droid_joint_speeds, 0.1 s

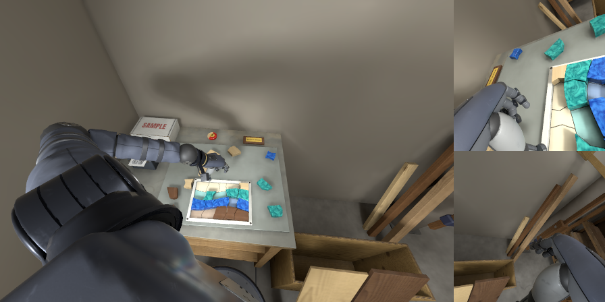R joints 52 73 -25 118 -109 90 -146, 487 -363 438, 0 0 -100, 100 0 0, 96, tips 15 -12 123, 21 106 124, 4 106 125, -13 107 122, -28 104 102. L joints -2 73 -38 110 38 -26 29, 405 351 70, 0 0 -100, -94 34 0, 43, tips 15 -7 124, 15 -86 125, 6 -43 74, -10 -40 66, -21 -39 59. Torso joints 829. Head 40 50. Camera 109 50 736, 49 41 -77, 64 -77 0

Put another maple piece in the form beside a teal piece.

[0.00, 0.00, 0.00, 0.00, 0.00, 0.00, 0.00, 0.00, 0.000, 0.000, 0.000, 0.000, 0.000, 0.000, 0.000, 0.000, 0.000, 0.000, 0.000, 0.000, 0.000, 0.000, 0.000, 0.30, -0.92, 0.49, -0.30, -0.74, -1.33, 1.07, 0.56, 0.000, 0.000, 0.000, 0.000, 0.000, 0.000, 0.000, 0.000, 0.000, 0.000, 0.000, 0.000, 0.000, 0.000, 0.000, 0.000, 0.00, 0.00]
